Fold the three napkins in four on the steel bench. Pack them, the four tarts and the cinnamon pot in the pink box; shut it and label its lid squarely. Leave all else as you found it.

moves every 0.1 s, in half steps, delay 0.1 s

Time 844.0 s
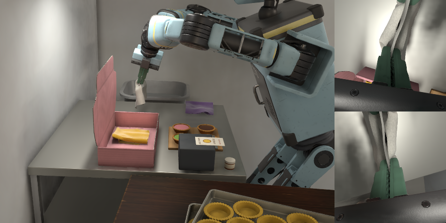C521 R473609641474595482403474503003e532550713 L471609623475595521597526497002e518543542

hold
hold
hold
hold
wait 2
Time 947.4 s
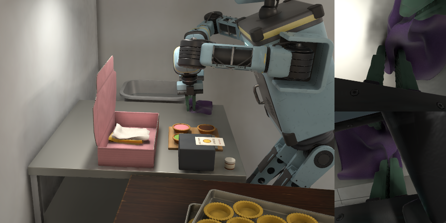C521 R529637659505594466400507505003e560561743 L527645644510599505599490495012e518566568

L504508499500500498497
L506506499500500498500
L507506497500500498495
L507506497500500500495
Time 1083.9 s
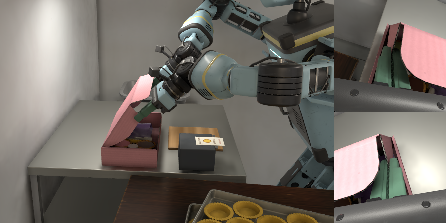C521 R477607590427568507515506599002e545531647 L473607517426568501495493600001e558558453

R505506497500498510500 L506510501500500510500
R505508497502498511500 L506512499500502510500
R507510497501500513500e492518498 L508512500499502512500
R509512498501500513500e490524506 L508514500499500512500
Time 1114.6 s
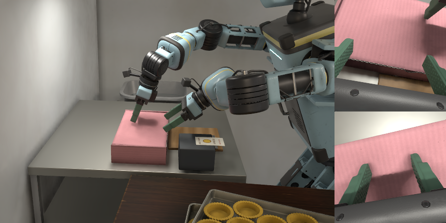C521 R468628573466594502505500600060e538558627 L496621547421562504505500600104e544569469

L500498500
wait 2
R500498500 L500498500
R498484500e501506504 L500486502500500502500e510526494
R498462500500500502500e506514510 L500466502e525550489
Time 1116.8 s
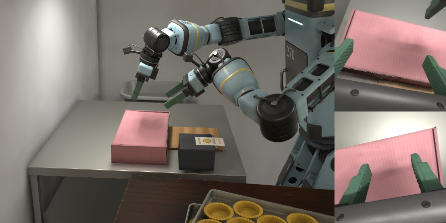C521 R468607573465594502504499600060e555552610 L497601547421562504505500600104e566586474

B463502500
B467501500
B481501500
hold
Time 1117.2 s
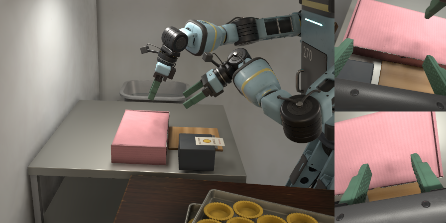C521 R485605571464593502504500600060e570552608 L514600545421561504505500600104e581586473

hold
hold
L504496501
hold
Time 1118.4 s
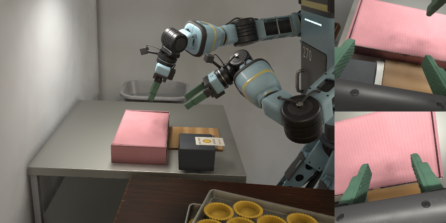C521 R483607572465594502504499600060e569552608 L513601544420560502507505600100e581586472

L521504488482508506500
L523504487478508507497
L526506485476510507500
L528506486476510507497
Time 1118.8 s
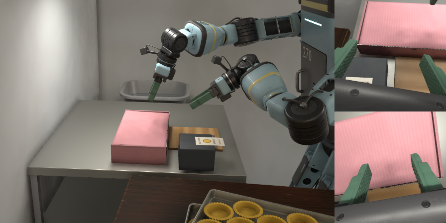C521 R483607572465594502504500600060e569552608 L518602542417556499512520597094e583585469

L528506484476510507500
L528508484474510509497
L530508484472512508500
L530508484472512508497e511490480
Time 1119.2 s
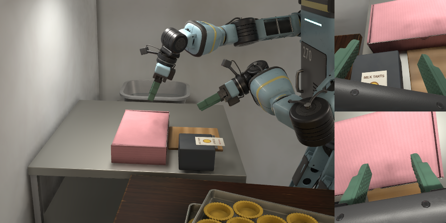C521 R483607572465594502504500600060e569552608 L524604538414550496518539590088e585585465

R500500500 L530508484471512510500e510490482
L529510482471512510497e512494482
L528512484472512508500e512498482
L528510484474512509497e514496485
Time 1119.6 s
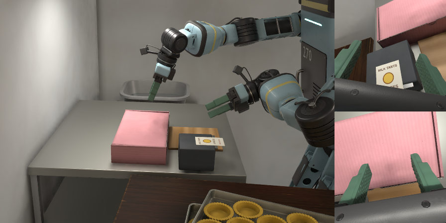C521 R483607572465594502504500600060e569552608 L530606534410543494523559577082e588583461

L528508486474512509500
L526510485474510509497
L523512487474510507500
L521512488476510507497
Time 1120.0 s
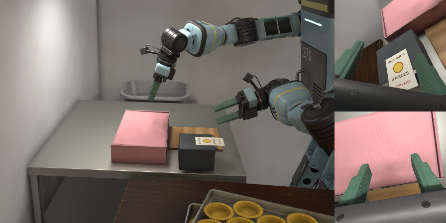C521 R483607572465594502504499600060e569552609 L536608531407535494524575562076e591582458

L521512488478510507500
L521514488476510507497
L521514488476510509500
L521516490476510509497
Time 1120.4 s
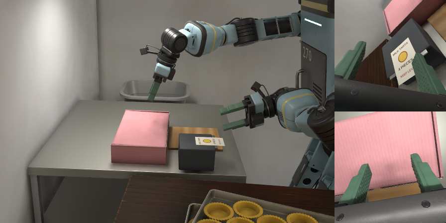C521 R483607572465594502504500600060e569552609 L541611528404528496523587543070e595582454

L521518490476510507500e508496490
L519518488476510507497
L517518487476510507500
L519520490478510507497
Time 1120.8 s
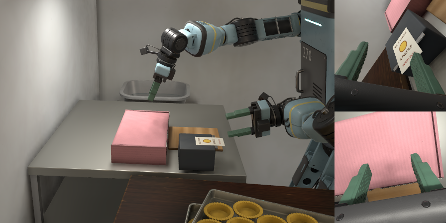C521 R483607572465594502504500600060e569552609 L545615526403522498521594527064e596582452

L516518491480508508500
L512516492482506506497
L507516495485506503500
L505516495489506504497
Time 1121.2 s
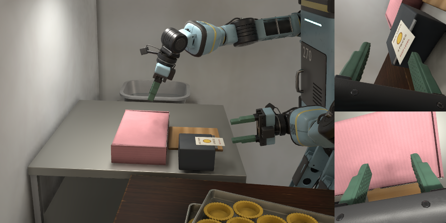C521 R483607572465594502504500600060e569552609 L548618524402517501517598512058e599582451

L503514497491504504500
L500514498493502503497
L498514500494502501500
L498512500494504501497
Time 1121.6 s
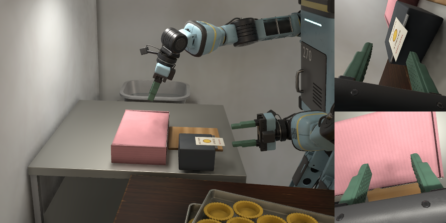C521 R483607572465594502504500600060e569552609 L549622524401515503515599505052e600583450

L498512498494502501500
L498512498496502501497
L498510500498502502500e495498503
L498508498498502502497
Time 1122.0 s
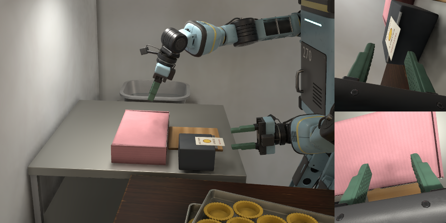C521 R483607572465594502504499600060e569552609 L548624523401515504515599501046e600583451

L498506500
L500506500498500500497
L500502500
L500500500500500500497
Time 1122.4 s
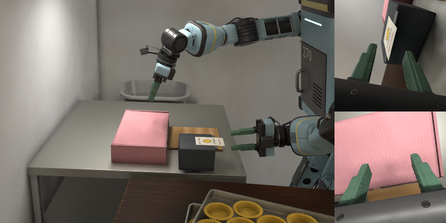C521 R483607572465594502504500600060e569552608 L548625523401514505514599500040e600583451

hold
L500500500500500500497
hold
L500500500500500500495
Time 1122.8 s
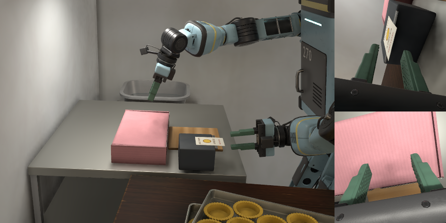C521 R483607572465594502504500600060e569552608 L548625523401514505514599500034e600583451

L496500499
L492502500500500502500
L490502500
L488502499500500502500
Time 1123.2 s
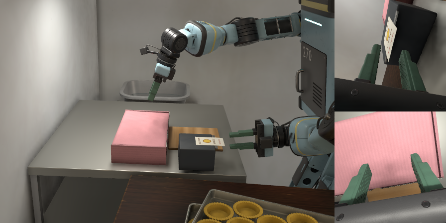C521 R483607572465594502504499600060e569552608 L547626523401513505513599499029e599583451

L486502499499500504500
L485502501499500504497
L485502501
L485502501502500502500
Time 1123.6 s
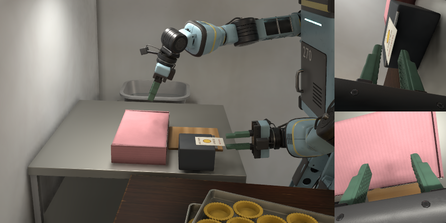C521 R483607572465594502504499600060e569552608 L544626523401511505511599499026e599584452

L487502501
L487502501500500502496
L485500501
L486500499
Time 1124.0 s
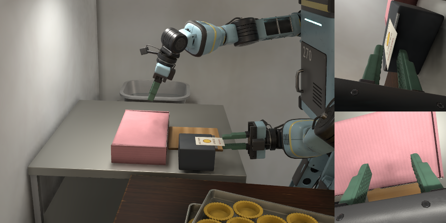C521 R483607572465594502504499600060e569552608 L541627524401509505509600499022e598584453

L486500499
L488502499500500502496
L492502500
L496500501
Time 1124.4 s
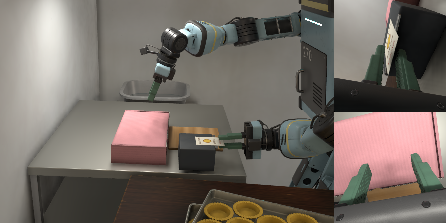C521 R483607572465594502504499600060e569552608 L538627523400509505508600499018e597584453

hold
L498500500
L500500500500500500495
L500500500
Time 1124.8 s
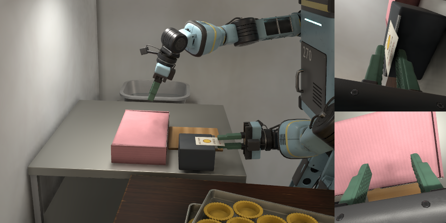C521 R483607572465594502504500600060e569552608 L538627524400509505508600499013e597584453

L500500500500500500496
hold
L500500500500500500497
hold
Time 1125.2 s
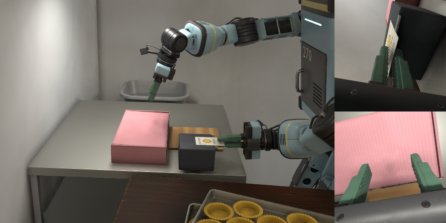C521 R483607572465594502504500600060e569552608 L538627524400508505508600499002e597584453

hold
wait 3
L500500500501500496500
L500498500499500494500e495490497
L500496500500500492500e493486494
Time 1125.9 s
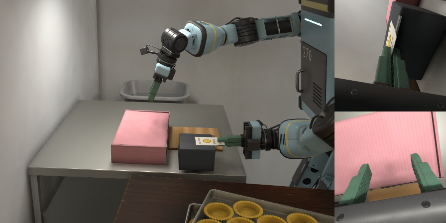C521 R483607572465594502504500600060e569552608 L538626524401509505509600500001e597584453

L500492500500500490500
L498492500499500487500
L498490500499500487500
L498492500501500488500
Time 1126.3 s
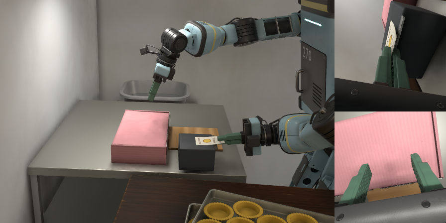C521 R483607572465594502504499600060e569552608 L538625524402517505517599499001e596581452

L498492500501500488500
L498490500498500489500
L498492500498500489500
L498492500500500490500
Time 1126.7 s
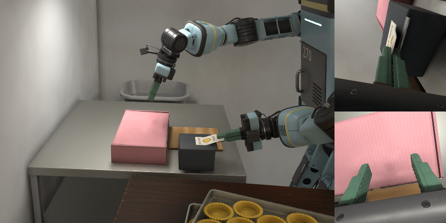C521 R483607572465594502504500600060e569552608 L537623524403525505525597499000e596578450

L498492500500500490500
L496492501499500487500
L496492501501500488500
L496492501500500490500
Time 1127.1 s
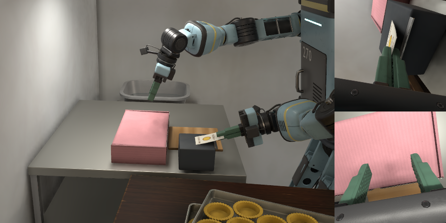C521 R483607572465594502504499600060e569552608 L537622524406533504533594498000e595575449

L498492502500500492500
L496490501500500492500
L496490499500500492500
L496490499499500494500
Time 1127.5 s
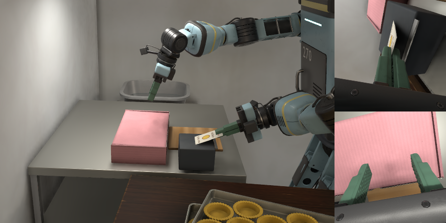C521 R483607572465594502504499600060e569552608 L536620524408540504540592498000e595572448

L496490501499500494500
L496490501499500494500
L496490499
L498488500
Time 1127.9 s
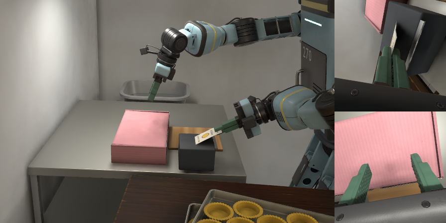C521 R483607572465594502504499600060e569552608 L535618524411544504544590498000e594570448

L500486502
L502486502
L502484502
L501484504500500502500e494492501
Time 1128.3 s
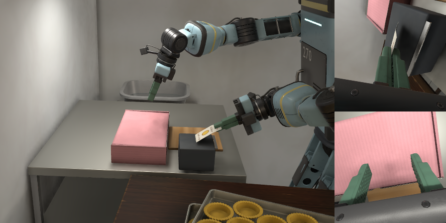C521 R483607572465594502504499600060e569552608 L535615524411545504545589498000e594569448

L501486504e493492503
L502490502
L502494502
hold
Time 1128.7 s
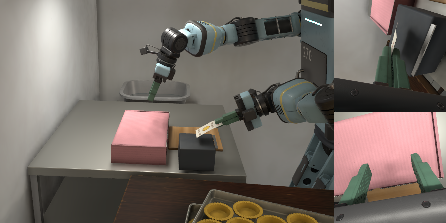C521 R483607572465594502504500600060e569552608 L535612525410544504544590497000e593567448

hold
hold
B505500500
B517500500
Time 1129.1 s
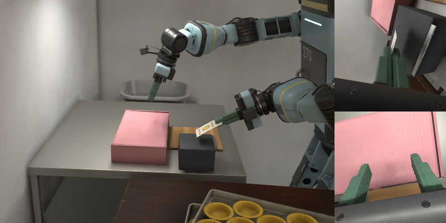C521 R483607572465594502504500600060e569552608 L535611525410544504544590497000e593567448

B531500499
L492504500 B539500499
B538500499
B526500499
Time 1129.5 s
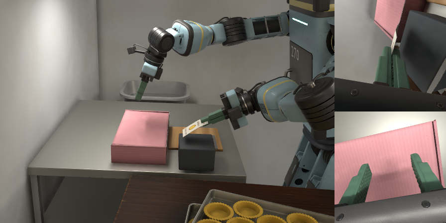C521 R469607573465594502505499600060e558552609 L521612526410544504544590497000e582567449

L506496499502500502500
hold
hold
hold
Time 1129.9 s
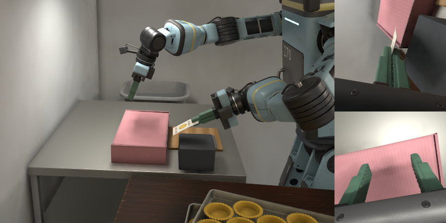C521 R466606573465593502505500600060e552552609 L518611526410543505543590498000e575567449

hold
hold
hold
hold
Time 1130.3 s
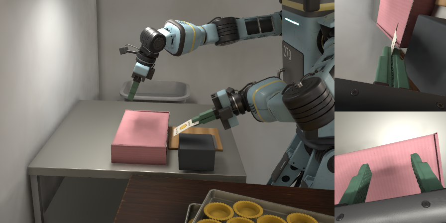C521 R465607573465594502505499600060e552552609 L517612526410544505544590498000e575568449

hold
hold
R498502500500496502496 L492500507
R500502500499490504491 L489500514
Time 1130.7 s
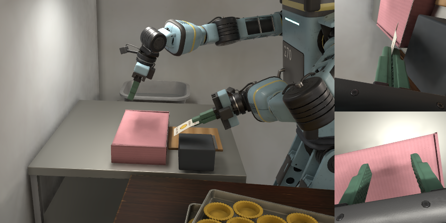C521 R465607573464593502504500600057e551553611 L517611527410544505543590498000e574568449

R501504504497486503500 L484500519
R501506504497484505496 L478500524
R503506503497482505500 L474500525
R504508501494478507495 L472500527500502502500
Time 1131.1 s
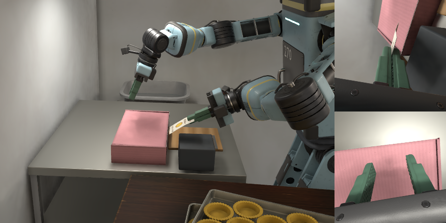C521 R465608574461592497494501600047e550557619 L513612531410544505543590498000e571569452

R504508501494476507500 L471500528
R503508503494476507495 L471502530
R502508502496474509500 L468500532
R502510502496472509496 L469502530
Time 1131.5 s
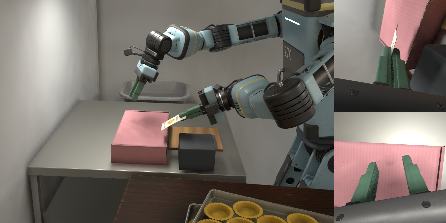C521 R466610574457589485473504596037e549563632 L506612538410543505543590497000e565571460

R506510501494470509500 L471502528e476498527
R506508501494470509495 L474502525
R505508503494470509500 L472502525500502500500
R505510503494470509496 L472504525
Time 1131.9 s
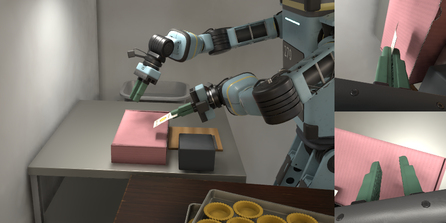C521 R467611574456586473455505589028e550567638 L501612543410543506543590497000e561571464

R505510503494470509500 L470504524500500502500
R506510501494472509495 L470506524
R506508501494472509500 L468506524
R506510501496472509495 L468506524
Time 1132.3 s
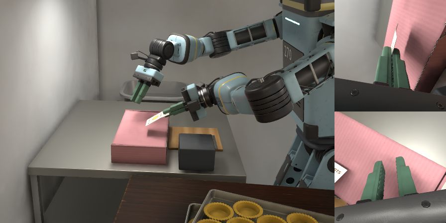C521 R469613575458581460436505577019e551571645 L494613548409542506542591497000e558572470

R506508501496474507500 L470508524502502502500
R505508503494476507496 L470508524
R505506503494478507500e502506517 L471508520e484500525
R506506501497480505500 L475508521
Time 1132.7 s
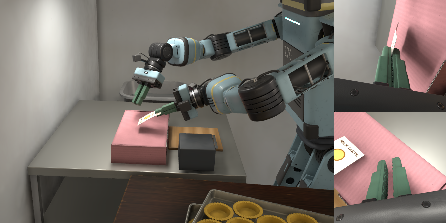C521 R470615575461577450423503563009e553574649 L487615554409541507541591497000e555574476

R504506501497484505500 L478508516
R503504503497486505491 L481506514
R504504501497488503500 L486504509
R502502500500492502500 L490504508
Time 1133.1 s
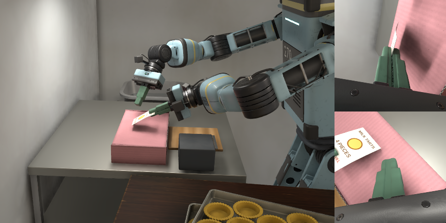C521 R471616576465574443415500553000e553576651 L482617557409541507541591497000e552574481

R502502498
hold
hold
hold
L500504500
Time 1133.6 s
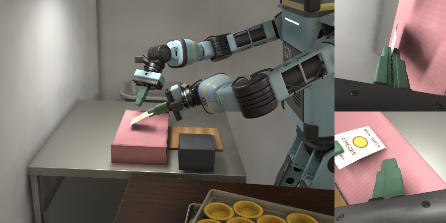C521 R471616576466574443414500551000e553576651 L482617558409541507541591497000e552574482

R499502496 L500508500
R500502492 L500510500
R500502490 L500512500
R500502490 L500512500
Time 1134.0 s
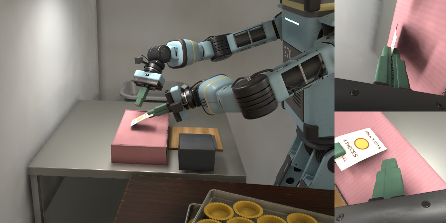C521 R471617574466574443414500551000e553576650 L482619558409541507541591497000e552575482

R503504488 L500512500
R503504488 L500512500
R501504488 L502512500
R501504486 L504510501
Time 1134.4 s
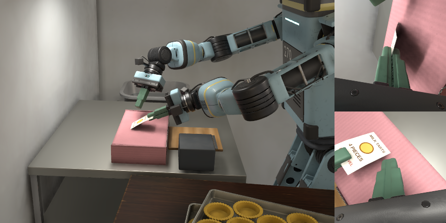C521 R471617572466574443414500551000e553576648 L482621558409541507541591497000e553576482

R501506484 L504508499
R501508484 L504508499
R501508484 L504510499
R502508482 L504510501
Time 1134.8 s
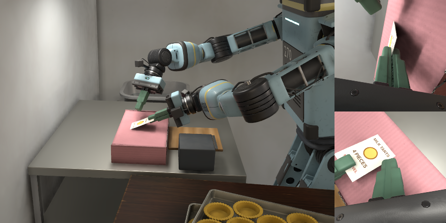C521 R472619569466574443414500551000e553576646 L483623558409541507541591497000e553577483

R502510482 L502508500
R500510482 L502508500
R500508482 L502508500
R501508484 L502506500
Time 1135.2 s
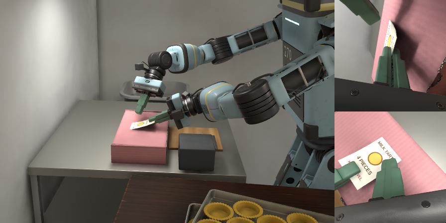C521 R472621565466574443414500551000e553577641 L483625558409541507541591497000e554579483

R501510486 L502504500
R501510486
R501510488
R500510490
